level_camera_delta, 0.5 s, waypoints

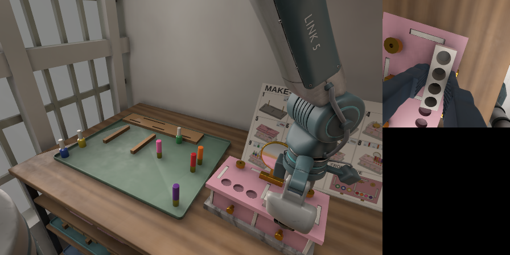R 221 371 305, 8 99 7, -56 10 -83, 29. Base. Camera 483, 2 49 87, 100 -4 0

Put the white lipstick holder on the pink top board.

R501505500492500510471 B500500500
